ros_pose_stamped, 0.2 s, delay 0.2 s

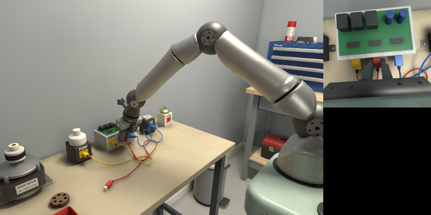R 696 171 47, 41 -1 -91, 0 -100 1, 18. Camera -36 722 507, 64 -70 -33, -73 -68 2
pose: {position: {x: 0.6958, y: 0.1710, z: 0.0473}, orientation: {x: 0.978, y: 0.000, z: 0.209, w: 0.004}}
gripper: {position: 0.0179}

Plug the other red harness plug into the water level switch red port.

pose: {position: {x: 0.6920, y: 0.1719, z: 0.0537}, orientation: {x: 0.978, y: -0.001, z: 0.209, w: 0.004}}
gripper: {position: 0.0297}
